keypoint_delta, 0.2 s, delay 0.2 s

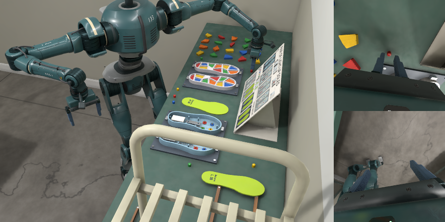R -368 878 996, 0 100 1, -86 0 -51, 110. L 468 967 1519, -1 100 0, -32 -1 -95, 26. Base. Camera 1850, -2 65 76, 100 2 0

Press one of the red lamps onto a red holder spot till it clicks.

R500500500 L500508499500500501500500501 B500500500
